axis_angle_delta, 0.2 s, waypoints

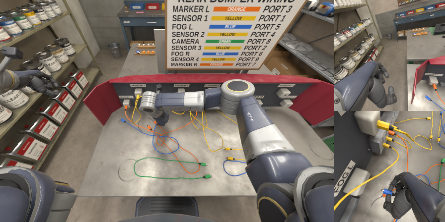R 498 57 874, 37 44 -82, -8 -86 -50, 3, tips 19 34 106, 19 58 108, 6 46 62, -10 43 55, -22 42 50. L 473 447 1104, 19 -33 -93, -87 -50 0, 15, tips 18 -26 106, 17 -69 107, 6 -44 74, -10 -41 66, -22 -40 59. Base. Head 0 52. Camera 109 2 1435, 61 0 -79, 0 -100 0

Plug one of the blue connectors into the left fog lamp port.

right position: 0.0 0.0 0.0; gripper: 0.0; thumb: 0.1 0.8 -0.4; index: 0.1 -0.9 -0.5; middle: 0.0 0.0 0.0; ring: 0.0 0.0 0.0; little: 0.1 0.0 0.1
left rotation: 0.98 0.18 0.07 0.1; thumb: 0.0 0.0 0.0; index: 0.0 -0.1 0.0; middle: 0.0 0.0 0.0; ring: 0.0 0.0 -0.1; little: 0.0 0.0 0.0
base: 0.0 0.0 0.0
head: -0.2 0.0
